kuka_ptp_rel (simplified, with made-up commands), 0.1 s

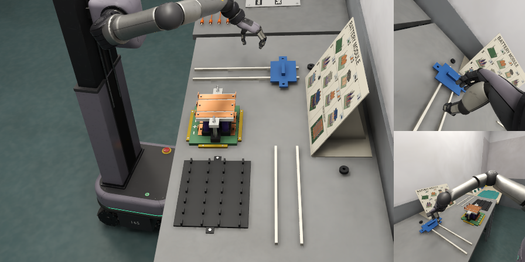R joints 115 14 65 95 -107 -63 89, 542 70 128, 1 2 -100, 100 -1 1, 49, tips 12 6 104, 17 66 105, 4 69 105, -11 71 102. Torso joints 759. Base. Camera 907 -1632 1263, -26 70 -67, 96 27 -9

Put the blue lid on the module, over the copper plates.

PTP_REL {A1 -2.61, A2 -1.40, A3 -0.14, A4 -6.34, A5 1.34, A6 2.78, A7 -6.16}
GRIP(30.5)
SET_thumb({thumb_x 0.0, thumb_y 1.9, thumb_z 0.2})
SET_index({index_x 0.0, index_y 2.0, index_z 0.2})
SET_middle({middle_x 0.0, middle_y -2.9, middle_z 0.0})
SET_ring({ring_x 0.0, ring_y -5.1, ring_z 0.0})
